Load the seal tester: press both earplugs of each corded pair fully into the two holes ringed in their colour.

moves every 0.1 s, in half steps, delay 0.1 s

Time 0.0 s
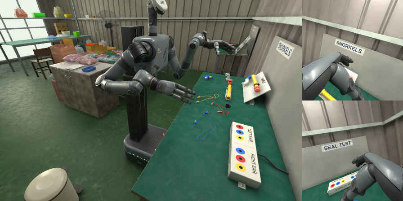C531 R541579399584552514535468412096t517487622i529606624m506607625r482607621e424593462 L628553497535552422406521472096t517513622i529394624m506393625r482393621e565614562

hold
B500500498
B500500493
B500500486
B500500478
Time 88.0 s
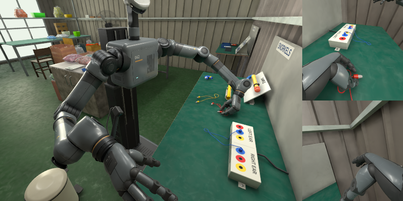C531 R506579295585552496516468407096t517487622i529606623m506607625r482607621e405595381 L620638443441580515501482598006t517470624i525437625m506456574r487459566e590558506

Lt500495500i500505500
Lt500495500i499506500
L501504502501502502500i500506500
Lt500497499i500503499
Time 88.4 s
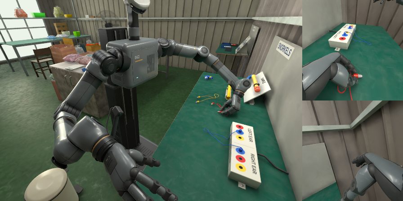C531 R506579295585552496516467407096t517487622i529606623m506607625r482607621e405595381 L620638443441579515501482598001t517466624i525441626m506456574r487459566e590558506

L499498503500502500500t501493497i500506497m500500499r500500499
L498488504498502497500t501489496i499509496m500500497r500500497
L496474498492506491500
L493464492488508484500t502494498i500505498m500500497r500500497
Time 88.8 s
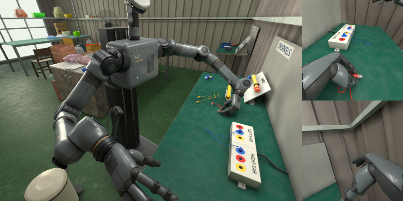C531 R506579295585552496516468407096t517487622i529606623m506607625r482607621e405595380 L620635443444582514503485599000t516465623i524442625m506456572r487459564e590556509

L489460488485510479500t502496499i500504499m500500497r500500497
L486458483482514476500m500500497
L482460476479514475500m500500497r500499498
L476466467477512476500
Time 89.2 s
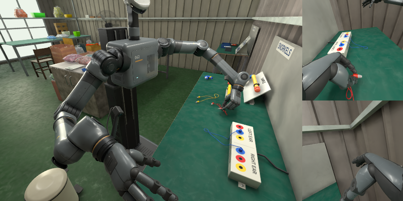C531 R506579295585552496516467407096t517487622i529606623m506607625r482607621e405595380 L618627439460591507511497599000t516465623i525441625m506456569r487459561e589548517

L472472460477512476500
L469476455479512475500
L468478454478512474500
L468478454476510475500
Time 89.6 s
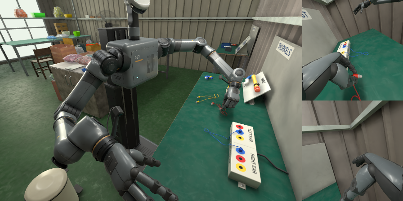C531 R506579295585552496516468407096t517487622i529606623m506607625r482607621e405595381 L612622428479598494521511597000t516465623i525441625m506456568r487458560e588545523

L467478452477510476500e495498512
L467480452477510476500e500498507
L469480451476510475500
L469480451476510475500
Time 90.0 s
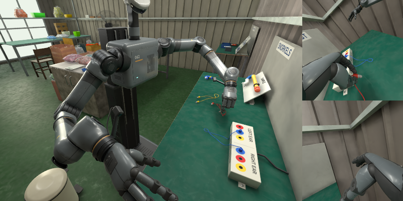C531 R506579295585552496516467407096t517487622i529606623m506607625r482607621e405595381 L605617417497597477532523592000t516465623i525441625m506456568r487458560e587545525

L474482455477510476500
L483486459476510475500
L499492466476510475500
L514498473477510476500t502495499i499505498
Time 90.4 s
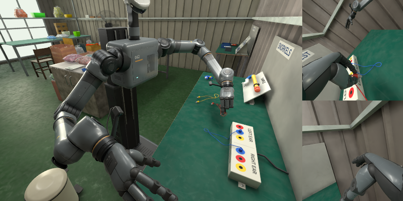C531 R506579295585552496516468407096t517487622i529606623m506607625r482607621e405595381 L602614407512591459544532584000t516465623i525441625m506456568r487458560e587551525

L529504479476510475500t502493499i499506498m500500499r500500499
L536508482476510475500t502495499i499505498
L537508483476510475500t502494498
L538508485476510475500
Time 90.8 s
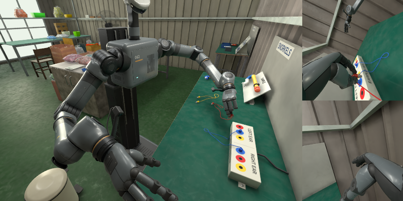C531 R506579295585552496516468407096t517487622i529606623m506607625r482607621e405595381 L610615402524578442557536573000t516465624i525442625m506456567r487458559e585564525

L536508486480508477500
L531508486481508479500t502495499m500500501
L524506489484506484500
L513504495491504492500
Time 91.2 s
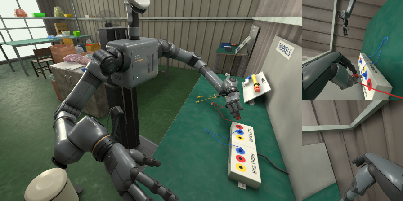C531 R506579295585552496516468407096t517487622i529606623m506607625r482607621e405595381 L616616399531565430567537564000t517466624i525442625m506456567r487458559e582574522

L506500499495502496500t501495499i500504499r500500501
L502500499
hold
hold
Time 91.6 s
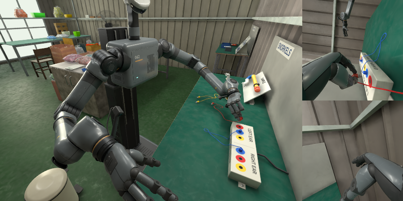C531 R506579295585552496516467407096t517487622i529606623m506607625r482607621e405595381 L617616398531562428568538563000t517465624i525441625m506456568r487458560e581576522

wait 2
L503508498502500499500
L509518495502500496500
L512524493502500496500
L512524493503500498500
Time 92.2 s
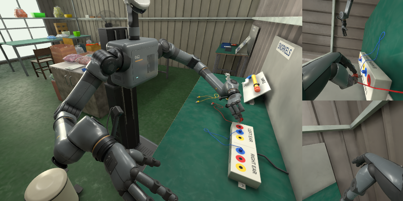C531 R506579295585552496516467407096t517487622i529606623m506607625r482607621e405595381 L619618397532563429569536563000t517465624i525441625m506456568r487458560e582577519

L507518496
L504514500
L501514502
L500514500
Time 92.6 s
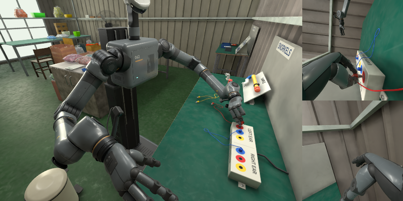C531 R506579295585552496516467407096t517487622i529606623m506607625r482607621e405595381 L620623397533563430569534564000t517465624i525441625m506456568r487458560e581578517

hold
L500504500
hold
hold
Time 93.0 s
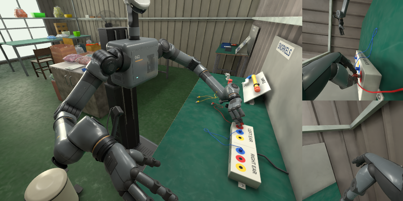C531 R506579295585552496516467407096t517487622i529606623m506607625r482607621e405595381 L620624397533563430569534563000t516465624i525441625m506456568r487458560e581579517

L500504500
L500510500
L503512501
L503510501t501495499
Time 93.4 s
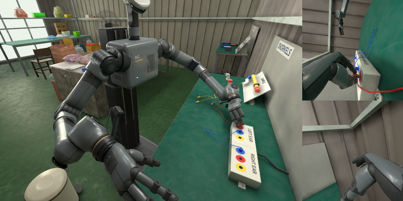C531 R506579295585552496516467407096t517487622i529606623m506607625r482607621e405595381 L620625397533563430569534563000t516465624i525441625m506456568r487458560e581580516

L497504499t501499499i500502499m500500502r500501501
L495498496503500498500t501505500i500496500m500500505r500501504
L496494493513502499500t501509500i501492500m500500506r500501505
L497488495522502499500t501509500i501491500m500500505r500501505
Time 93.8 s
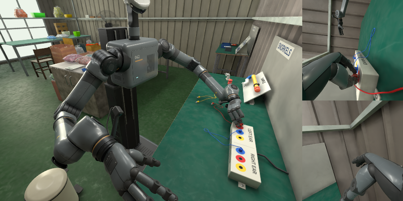C531 R506579296585552496516467407096t517487622i529606623m506607625r482607621e405595381 L620626396533565431570533564003t516468623i525440625m506457571r487459563e582577516

L503478498527502498500t501507500i501494500
L508470502530502499500t500503500i500498500
L518468511530500499500
L523474516528500500500t500499500
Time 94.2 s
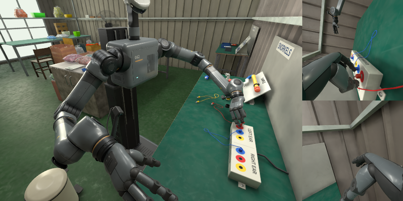C531 R506579295585552496516467407096t517487622i529606623m506607625r482607621e405595381 L621621397533577446571518568014t517475624i525433625m506456574r487460566e588562512

L517486509528498500500
L506496499527498498500
L501500497516500500500
hold
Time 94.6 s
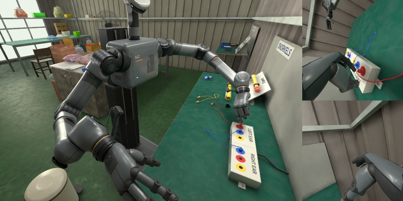C531 R506579295585552496516467407096t517487622i529606623m506607625r482607621e405595381 L624619399535586462570503571013t517475624i525433625m506456575r487460566e591553507

L498500501
L498498501500500500500
hold
hold
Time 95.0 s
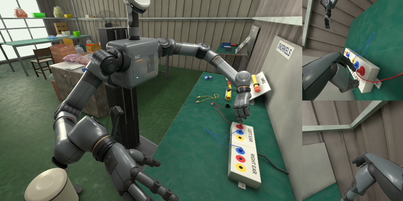C531 R506579296585552496516467407096t517487622i529606623m506607625r482607621e405595381 L624619399534586463570503571013t517474624i525433625m506456575r487460566e591553507

L502502499
L504506500
L504512500
L502518499
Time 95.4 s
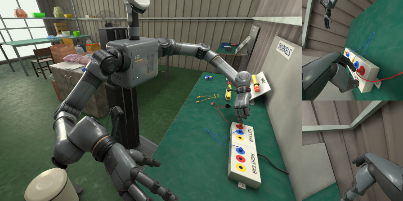C531 R506579295585552496516467407096t517487622i529606623m506607625r482607621e405595381 L625620399534586463570503571013t517474624i525433625m506456575r487460566e591554506

L499520498
L500524500
L502524499
L503530501
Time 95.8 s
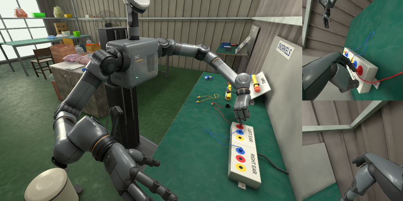C531 R506579296585552496516467407096t517487622i529606623m506607625r482607621e405595381 L624622398534586462570504571012t517474624i525435624m506456575r487460566e590556506

L503534501i500496502
L505536501
L506536503i501493503
Li501492503
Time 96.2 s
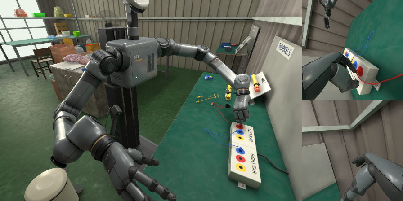C531 R505579296585552496515467407096t517487622i529606623m506607625r482607621e405595381 L624622398534586461570505571011t517475624i525438623m506456575r487460566e590556505

Li501491503
Li501490503
L505534501i501489503
L503518501i501488503
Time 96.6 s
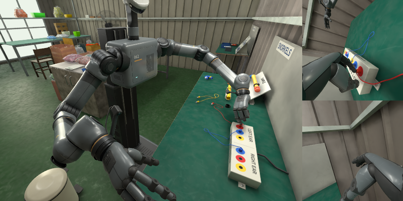C531 R505579296585552496515467407096t517487622i529606623m506607625r482607621e405595381 L624622398534586461570505571011t517474624i525437624m506456575r487460566e590556505

L498500501
L485478518505496501500i501488502
L476460539505492504500
L483466547503484510500i500502499
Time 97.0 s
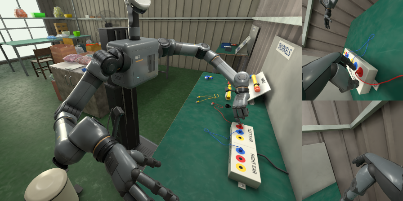C531 R506579295585552496516468407096t517487622i529606623m506607625r482607621e405595381 L622617402534587465568504574017t517474624i526425627m506456575r487460566e590550511

L490488543505478516500i499507498
L498502540507474519500i499508498
L501504541507472519500
L499504542505472520500
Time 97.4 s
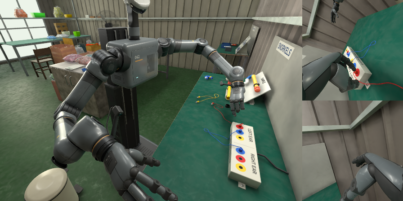C531 R506579295585552496516468407096t517487622i529606623m506607625r482607621e405595381 L620616412528593475552508585013t517474624i525432625m506456575r487460566e589545519

L497502546504472523500
L498504548504472523500
L499506549503472521500
L500504548503472521500
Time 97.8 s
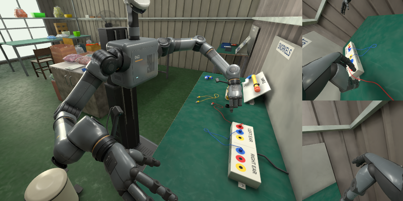C531 R506579295585552496516467407096t517487622i529606623m506607625r482607621e405595381 L619617423516597482530512595013t517474624i525433625m506456575r487460566e586542527

L499504549503472521500
L497504550501472522500
L498504552500470521500
L500506551500470521500
